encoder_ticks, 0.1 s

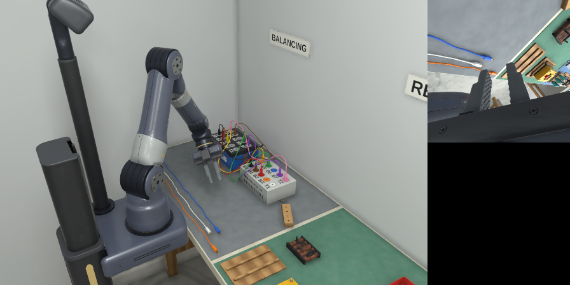R joints -32 35 109 -34 67 1, 348 49 140, -5 -64 -77, 82 -47 33, 24. Torso joints 550. Base. Camera -210 -995 966, 41 77 -49, 87 -49 -4
1679,2441,3292,1664,2812,2054,24,550,0,0,2048

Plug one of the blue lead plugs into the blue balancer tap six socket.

1657,2482,3317,1637,2802,2018,24,550,0,0,2048
